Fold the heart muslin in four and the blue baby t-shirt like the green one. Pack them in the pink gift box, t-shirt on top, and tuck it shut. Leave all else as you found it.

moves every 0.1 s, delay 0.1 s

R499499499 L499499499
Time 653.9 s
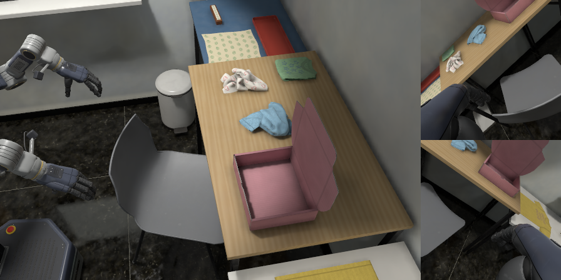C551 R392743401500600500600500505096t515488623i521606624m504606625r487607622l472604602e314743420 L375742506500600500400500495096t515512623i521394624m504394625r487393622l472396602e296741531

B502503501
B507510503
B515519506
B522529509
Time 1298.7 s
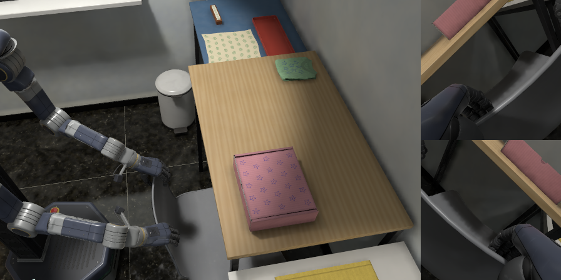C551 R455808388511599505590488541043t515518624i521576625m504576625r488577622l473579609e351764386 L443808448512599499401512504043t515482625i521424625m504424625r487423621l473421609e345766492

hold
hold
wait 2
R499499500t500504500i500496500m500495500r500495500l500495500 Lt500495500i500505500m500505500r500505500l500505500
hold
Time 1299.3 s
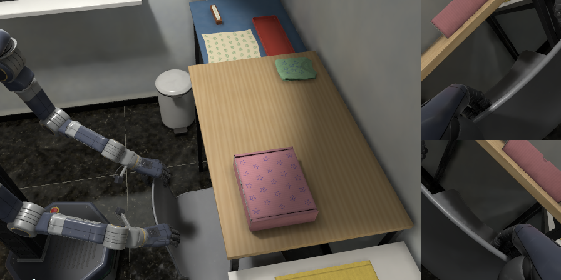C551 R455809389511599505590487541043t515518624i521576625m504576625r488577622l473579609e351764386 L444809448512599499401512504043t515482625i521424625m504424625r487424621l472421609e344766492

Rt500504500i500496500m500495500r500495500l500495500 Lt500495500i500505500m500505500r500505500l500505500
Rt500504500i500496500m500495500r500494500l500495500 Lt500496500i500505500m500505500r500504500l500505500
Ri500496500m500495500r500494500l500495500 Lt500496500i500505500m500505500r500504500l500505500
Rt500503500i500496500m500495500r500494500l500495500 Lt500496500i500505500m500505500r500504500l500505500
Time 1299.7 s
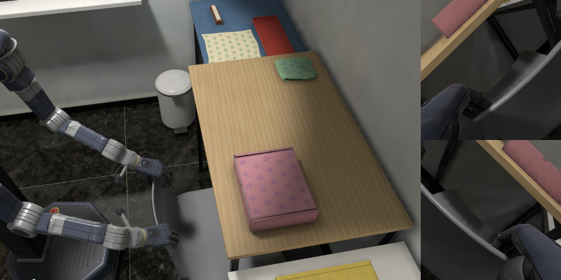C551 R455809389511599505590487541031t515523624i521570625m504569625r488569622l473572609e351764386 L444809448512599499401512504030t515476625i521431625m504431625r487430621l472429609e345766492

Rt500504500i500496500m500495500r500494500l500495500 Lt500495500i500505500m500505500r500504500l500505500
Ri500496500m500495500r500494500l500495500 Lt500495500i500505500m500505500r500504500l500505500
Rt500504500i500496500m500495500r500494500l500495500 Lt500495500i500505500m500505500r500504500l500505500
Rt499504500i500496500m500495500r500494500l500495500 Lt500495500i500505500m500505500r500504500l500505500
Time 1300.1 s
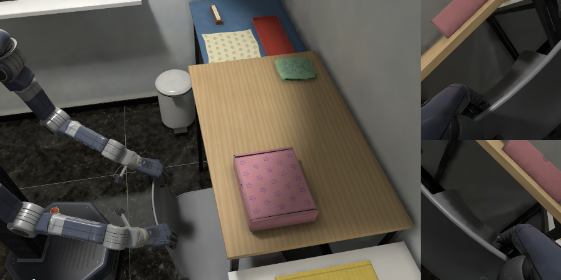C551 R455809389511599505590487541022t516527624i521565625m504563625r488562622l473565609e351764386 L444809448512599499401512504018t516471625i521438625m504438625r487435621l472435609e345766492

Rt499504500i500496500m500495500r500494500l500495500 Lt499500500i500505500m500505500r500504500l500505500
Rt500504500i500496500m500495500r500494500l500495500 Li500505500m500505500r500504500l500506500
Rt500504500i500496500m500495500r500494500l500495500 Li500506500m500505500r500504500l500506500
Rt500505500i500496500m500495500r500499499l500495500 Li500506500m500505500r500504500l501506500
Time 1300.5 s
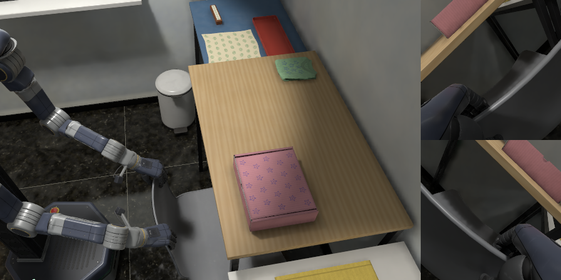C551 R455809389511599505590487541012t515532624i521560625m504557625r487555622l473559609e351764386 L444809448512599499401512504012t515470625i521444626m504444626r487440621l472442609e344766492

Rt500501500i500496500m500494500l500495500 Lt500497500i500503500m500501500r500506500l501506500
Rt500500499i500496500m500499499 Lt501486496i499505497m500502498r500508500
Ri500495500l500499500 Lt503472490i499511494m500505497
Ri500495500m501500499 Lt505460480i499518490m500509495l500502499
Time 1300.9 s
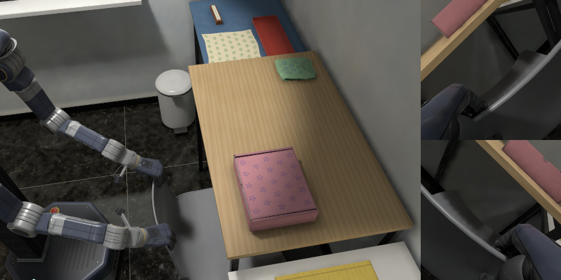C551 R455809389511599505590487541008t515532624i521555625m503554626r487555622l472555610e351764386 L444810448512599499401512504005t515468624i521448625m504447625r487447622l472448610e344766492

Rt500501500i500498500m501499500l500499500 Lt506459478i499519490m500509495r501507497l501502499
Rt502517496i499493497m501494498r500498499l500498499 Lt506459478i499520490m501510495l501503499
Rt504531487i498486492m501490495r501496499l500497499 Lr502508496
Rt506540479i498480489m501487493r501494498l501497499
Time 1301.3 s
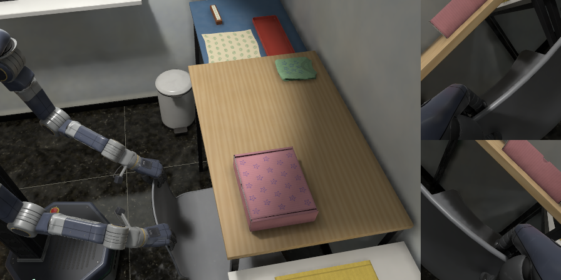C551 R455809389511599505590487541004t515534624i521553625m504554626r487555621l472554609e351764386 L443810448512599499401512505003t515466624i520449624m504448624r487448622l472448609e344766492

R499499500500500500500 Ll501503499
Ri499479490m499487493l502496499
hold
hold
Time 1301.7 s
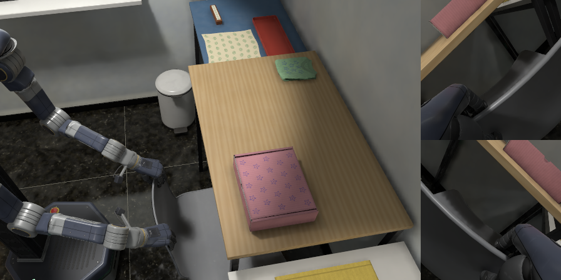C551 R455809389511599505590488542003t515535624i521552625m503554625r488555621l472554610e352764386 L443810448512599499401512505003t515467624i520449624m505448624r488448622l472449609e344766492

Rt505539479m504488494r501494498
R501497500 L502496500
R505494499500501501500 L506493499500500500500
R510490498500501501500 L511488498500500501500
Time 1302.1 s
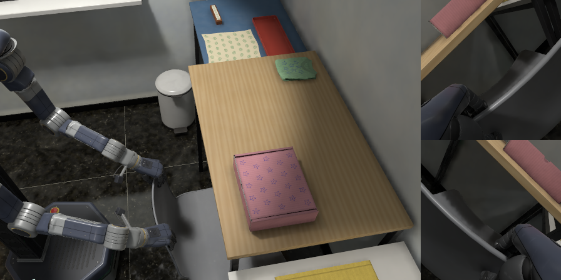C551 R456809388510599505590488542003t516534624i522552625m505553625r488554622l473553609e352764386 L444810448511599499401511505003t515467624i520450624m505449624r488448622l472449609e345766492

R515486497500501501500 L516483497500499501500r501506497l502503499
R514486496501501501500 L517482496501499501500
R510487497501502501500 L514482497501500500500
R503489500501503501500 L509483501500501500500
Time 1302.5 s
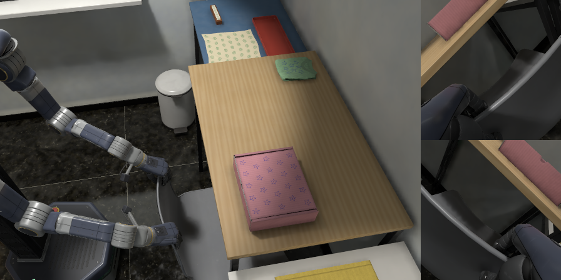C551 R461806388508600506590490542003t516535624i522552625m505553625r488554622l473554610e358761385 L449806447507600501400507505003t515467624i520450624m505449624r488449621l473450609e351764491

R496490505501503501500 L505484506500502499500
R489490511501504500500 L500484512500502498500
R483490516500505499500i498480489m500487493r501493497 L495485518500503498500
R479491521500505499500 L490481522500503498500r500505498l500502499
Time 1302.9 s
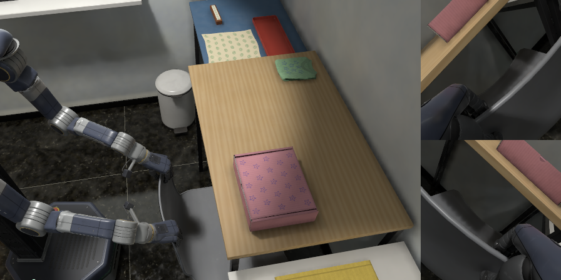C551 R460805391506600506592492539003t515535624i522552625m505554626r488555622l473554610e358761386 L450804451506600501401506509003t516467624i520450624m505449624r488449621l473450609e352764492

R478491522500505499500 L489482523500503498500
R479491523500505499500 L489488523500503499500
R481487523500505499500 L489493523500503500500
R482488522501504499500 L489494522500503500500r501507497l502503499
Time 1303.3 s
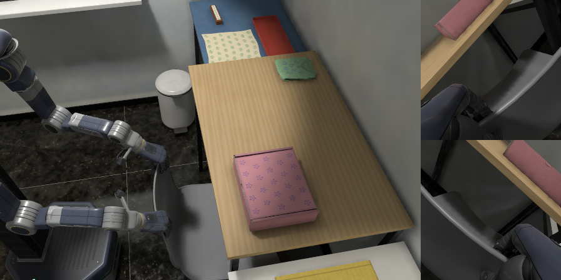C551 R451804400507600506594492533003t515534624i520552625m508553625r488554622l473553609e348765388 L445801460508600501401507515003t516467624i520449625m505448625r487448622l472448610e345766494

R484489521501504499500 L488495521500502500500
R487491517500503499500 L489495517500501500500
R492491512500502499500t506540478m497489494r500496498l500499499 L491495512500501500500r502509496l502505498
R496491507 L494495506
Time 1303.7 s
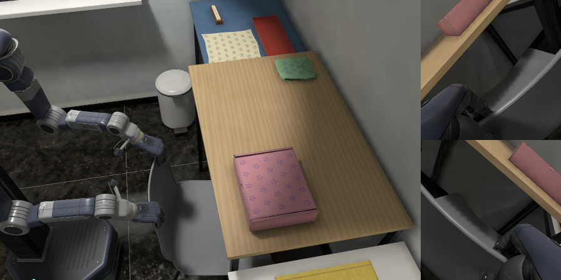C551 R444804408507600506595492529003t515534624i520551624m508552625r488553621l473552609e340767389 L442801468508600500402508520003t515466624i520449625m505448625r487447623l472447610e339767495

R499492503500501499500 L495496503
hold
hold
hold
R497493505500501499500l499500500 L497495505500500500500
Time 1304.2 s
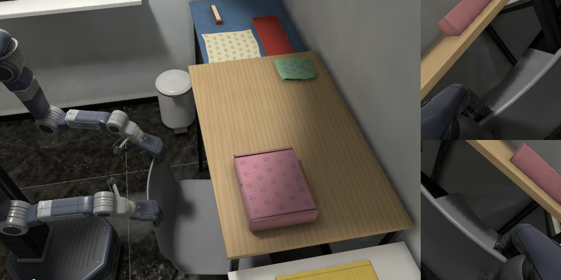C551 R443804409506600506596492528003t515534624i520551624m504552625r488553621l473552609e339767389 L442801469508600500402508520003t515466624i520449625m505448625r487447623l472448610e338767495

R492494509500502500500 L497494510500502500500
R489494514500504500500 L496495515500503500500
R488494517500505499500t505541478l501499500 L494496517500504500500t505460478l503505498
R488494520500505499500 L494496520500503500500
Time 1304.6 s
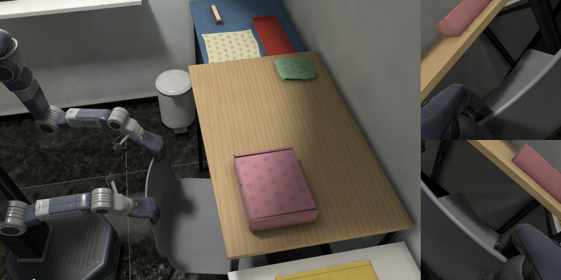C551 R440804412506600506596493526003t515534624i520552624m504552625r488552621l472552609e336767389 L441800473508600500403508525003t516466624i520449625m505448625r487447623l472448610e337767496

R488495521500505499500 L495496521500503500500
R488495521500506499500 L496497521500504500500
R488496521499506499500 L496497520500504500500
R489496521500505500500m501489494l499499500 L497497521500503500500t504460479r502510495l503504498
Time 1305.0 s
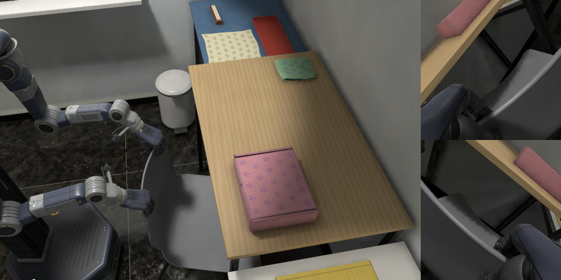C551 R434803420507600505598492518003t515534624i520552624m504552625r488552621l473552609e332768389 L440800481508600499406508532003t516466624i520449625m505448625r487447623l473447610e336767496

R491496521500505500500 L497498521500503500500
R490496522500505499500 L497498521500504500500
R489497522500506499500 L497498522500504501500
R488498523500506500500t505541477m502488493r500498499l500499500 L497498522500504501500r501509495l501503499
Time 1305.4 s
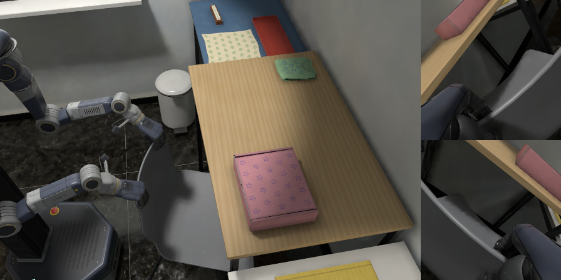C551 R429803429507600504599492511002t515534624i519551624m503552625r488552621l472552609e330768388 L439800489509600499409508540003t516466624i520449625m506448625r488448622l474447609e337767497

R489498523500506500500 L495499523500504500500
R488498524500505499500m501489494l499499500 L495499523500503500500
R488497525499505499500m498492496l499499500 L495499523500503500500
R487498524499506500500 L495498523500504500500
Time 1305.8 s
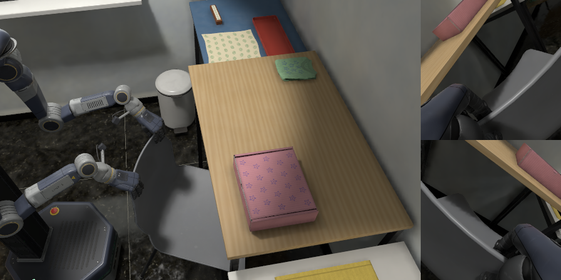C551 R422803439508600504600492503002t515533624i520551624m507551625r487552621l471551609e331768389 L438800498508600498412508547003t515466624i520449625m506448625r487447622l473447610e338767499

R488497523500506499500l501498500 L494498522500504501500
R488496522500505499500m501489494 L494497521500503500500e503498509
R490496519500504499500 L494496519500502500500
R494495511 L494496512500501500500
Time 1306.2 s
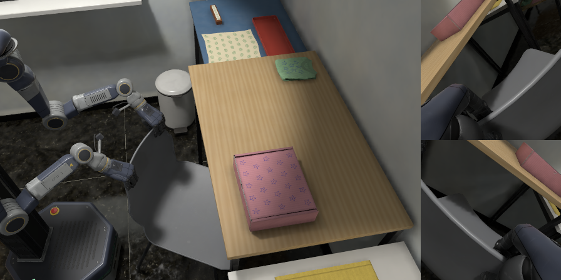C551 R416803450508600503600492495003t515534624i519551624m505552625r487552621l471550610e333768391 L436801507508600497416508553003t515466624i520449625m506448625r487447622l473447610e340766502

Rt504541477m498492496
R501494498500501499500 L497494500
hold
Rm500490494l500499499
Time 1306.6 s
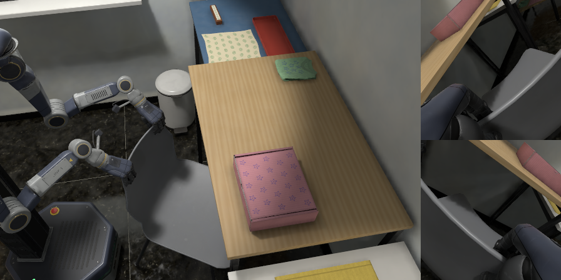C551 R414804453508600503599492493003t515534624i520551624m505552625r487552621l471550610e334767392 L436801510508600497417508555003t515466624i520449625m506448625r487447622l473447610e340766503

R501494499 L497494502
R499494503500502500500 L496494505500500500500
R496494507t504541477m501489494r500499500l501499500 L495494508m499511493r502511494l501504498
R493495509500502499500 L493495510500500500500
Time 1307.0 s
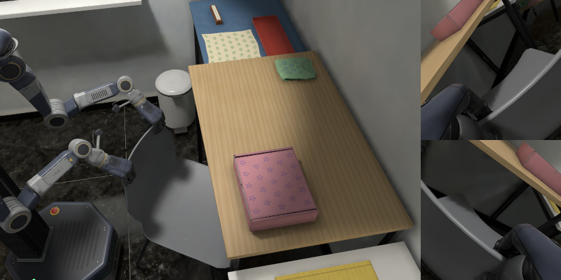C551 R414804454508600503599493492003t514534624i519551624m504551625r487552621l470550609e335767392 L435801510508600497417508556003t515466624i520449625m506448625r487447622l473447610e340766503

R491495509500503498500 L491496510500501500500
R489497508m502488493r501498499 L488496509500500499500
R487498506499501498500 L486498508500499498500
R486500503499501498500 L484499505500499498500t506459478m503510495r501506497l501502499
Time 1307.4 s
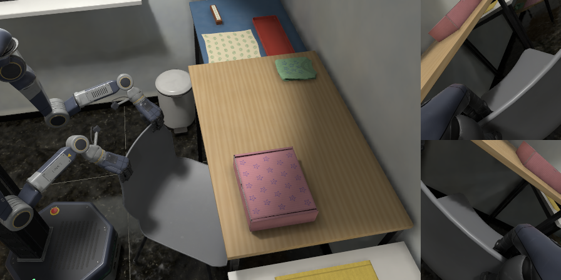C551 R410805458508600503599492489003t514534624i519551624m503551625r487552621l471551610e335767393 L433802514508600497419509558003t515466624i520449625m502448624r487447622l472447609e340766503

R487501500500501497500 L483500503
R489502498 L485500501500498498500
R490502498 L488500500
R494501498499501499500t503541477r500499500l501498499 L492499499
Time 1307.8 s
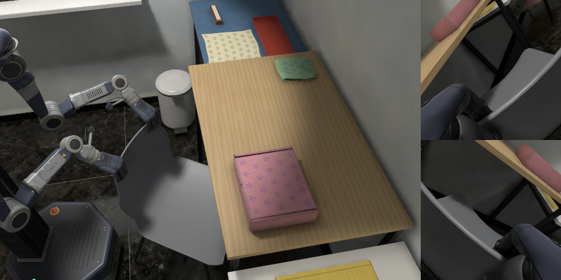C551 R404808460511599503599489489002t514534624i519551624m503551625r488552621l471551610e333767392 L427805516511599497419511558003t515466624i520449625m503447625r487447622l473446609e335767500

R497499498 L495498499
R499499497
hold
L499497498
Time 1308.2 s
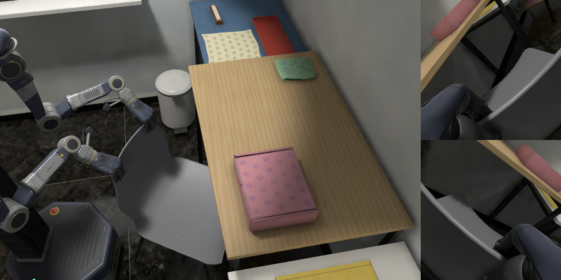C551 R402809460512599502599488489002t514534624i519551624m503552625r488553622l471551610e333768391 L425805516511599497419511557003t515466624i520449625m503448625r487447622l473447609e333767499

hold
R499498496 L498497498500500499500
R496497496500501499500 L495496497
R491497496500501498500 L490495497500499499500
R486497495500500498500 L485493496500499498500
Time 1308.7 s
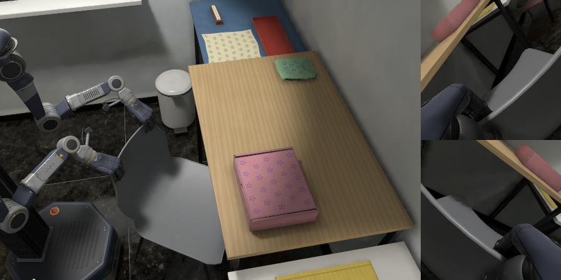C551 R402809460513599503599487489002t514534624i519551624m503552625r488553622l471551610e332768391 L424806516512599496419512558003t515466624i520449625m503448625r487447622l473447609e333767499

R481496495500500498500 L481491496500499497500
R478496496500500497500 L478491497500499497500
R477496498500499498500t504539479m502486492r500496498l502494498 L478492498501498497500
R481497499500498499500 L480493499501497498500
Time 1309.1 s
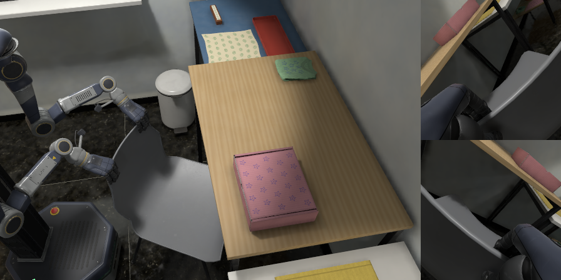C551 R396808458517599503598484490002t513535624i519553625m503553625r488554622l470553610e329768387 L417804515516599497419515557003t516466624i520449625m503448625r487447622l473447609e327768494

R486497498500497499500 L482494501500495499500
R490497498500496499500 L483495502500494500500
R491497499500495500500 L483496502500494500500
R491497499500495500500 L482496503500494500500
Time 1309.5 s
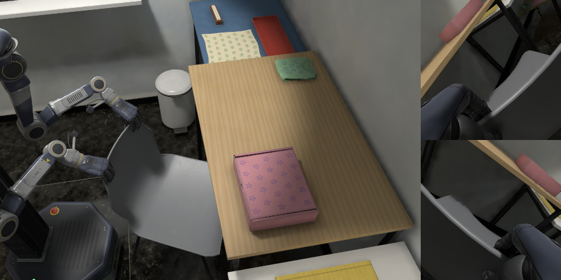C551 R393808458518598504598482496003t513535624i519552625m503553625r487554622l470553610e326768384 L410803516517599498416515552003t516466624i520449625m503448625r487447622l473447609e321768488

R491497499500495500500 L482496502500494500500
R492497498500495500500 L483497501500493500500
R492498498500495500500 L484497501500494500500
R492498498499496500500 L486497500500495500500
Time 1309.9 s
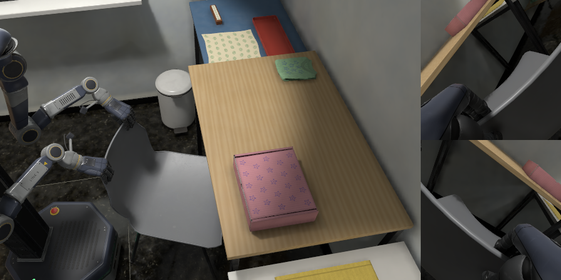C551 R391808458517598506598482505003t513535624i519552625m503553625r487554622l470553610e323768381 L403803517517599500411515544003t516466624i520449625m503448625r487447622l473447609e316767482

R493498498499497501500i500480490r500497499l504494498 L488497500500495500500
R493498498 L491497499
R494498498500500500500 L494498499500498500500
L497498498
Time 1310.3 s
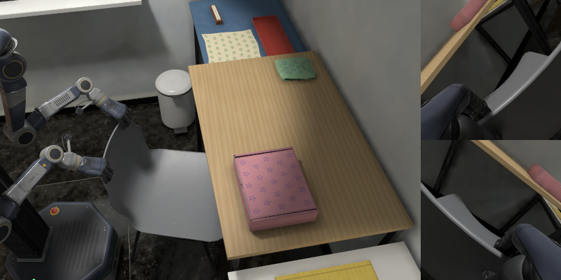C551 R390808458517598507598483510003t513535624i520553625m504553626r486555622l470554611e322767380 L399803518517599501409515539003t516466624i520449625m503448625r487448622l473447609e313766478

hold
hold
hold
R495498497499502500500 L501499497500501500500
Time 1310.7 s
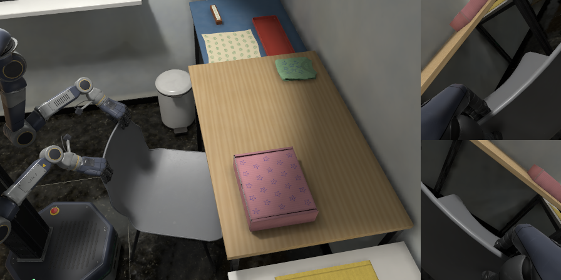C551 R390808459517598507598482511003t514535624i520553625m504553626r486555622l471553611e322767380 L399803518517599501409515539003t516466624i520449625m503448625r487447622l473447609e313765478

R496498497499503500500 L503499496500502500500
R496498497499504501500 L506500495499502500500
R497498497500505501500 L507500495499503500500
R497498497500505500500 L507500495499503500500
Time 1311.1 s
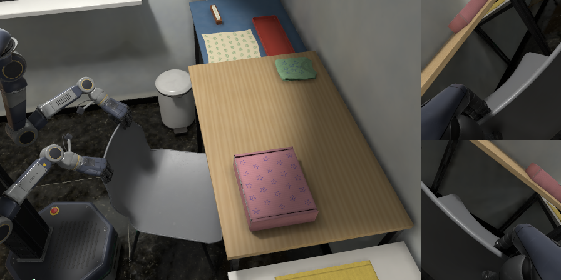C551 R391808458517598507598483507002t514535624i520553625m504553626r486555622l471553611e322768380 L401802518517599501410515542003t515466624i520449625m503448625r487447622l473447609e314766480

R496498496499504500500t504538480m501486493r501495499l504493497 L506500495500503500500
R497498496499503500500 L506500495
R498499497499503501500m503485491r501495498 L507501496499502499500t504459477m501508495r501504498l501500500
R500499501m504483490r501494498l504492497 L507502500
